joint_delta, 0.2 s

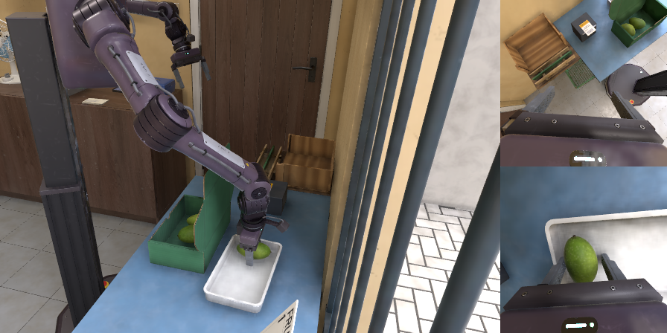R joints 29 56 -68 69 -42 -8 124, 414 -371 27, 11 16 -98, -57 -80 -19, 67. L joints 94 99 -100 129 -59 10 46, 382 287 369, 26 -43 -86, -95 -29 -14, 110. Torso joints 907. Base. Camera 95 -1191 767, 30 84 -46, 95 -32 4

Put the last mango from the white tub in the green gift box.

R497502500503505498499497 L500500500500500500500500 B500500500
